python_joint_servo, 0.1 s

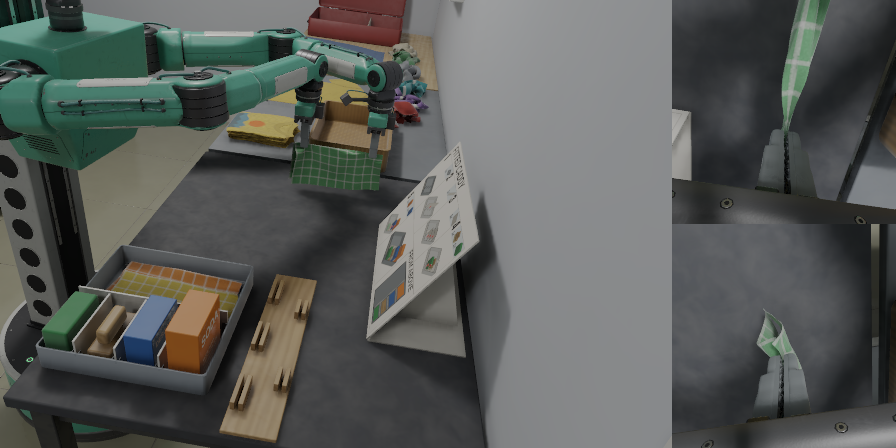R joints 97 -14 -91 61 -83 90 -113, 574 220 940, 1 0 -100, -14 99 0, 2. L joints 94 28 -89 60 92 -94 40, 761 244 940, 1 0 -100, -13 99 0, 2. Torso joints 537. Base. Camera 941 -1049 1523, -17 83 -53, 96 26 11
right.servo_j([1.696, -0.245, -1.595, 1.062, -1.451, 1.578, -1.972])
right.gripper.move(0.002)
left.servo_j([1.647, 0.494, -1.562, 1.054, 1.600, -1.633, 0.696])
left.gripper.move(0.002)
torso.move(0.537)
base.move(0.000, 0.000, 0.000)

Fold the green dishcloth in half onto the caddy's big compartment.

right.servo_j([1.727, -0.249, -1.573, 1.048, -1.432, 1.607, -1.976])
right.gripper.move(0.000)
left.servo_j([1.673, 0.487, -1.546, 1.042, 1.606, -1.669, 0.692])
left.gripper.move(0.000)
